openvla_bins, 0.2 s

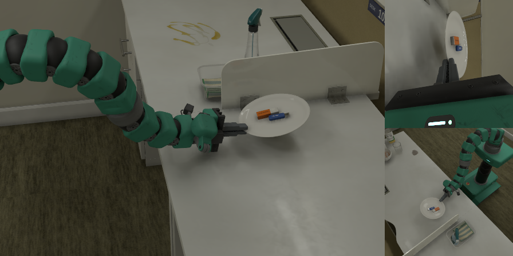R 136 3 1758, 92 -4 40, 17 -86 -48, 3. Camera 1778, -1 -84 -55

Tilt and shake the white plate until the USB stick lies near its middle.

129 128 128 128 128 128 0
